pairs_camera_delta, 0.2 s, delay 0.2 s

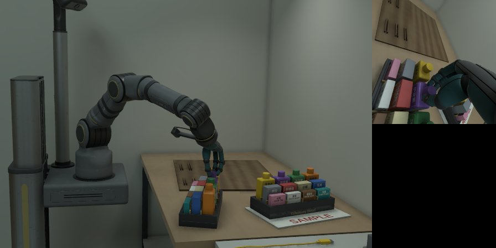R 78 143 1339, -2 99 16, 62 -12 78, 16, tips 13 25 104, 17 53 105, 4 54 106. Base. Camera 470, 2 -99 -16

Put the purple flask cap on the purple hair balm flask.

position x=+1 y=+4 z=+1 grip=-4 thumb thumb_x=+1 thumb_y=+3 thumb_z=+0 index index_x=+0 index_y=-1 index_z=+0 middle middle_x=+0 middle_y=-1 middle_z=+0 | base forward=+0 left=+0 turn_left=+0.0
